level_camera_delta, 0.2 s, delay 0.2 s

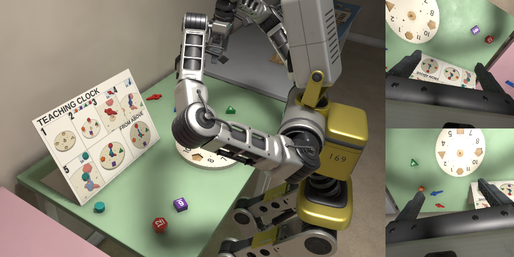R 132 479 1092, 0 100 0, -35 0 -94, 110. L 30 509 849, 0 100 0, -35 0 -94, 110. Base. Camera 845, 5 60 80, 100 -8 0

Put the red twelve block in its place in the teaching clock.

R505515510500517500500 L495520483500488500500 B500500500
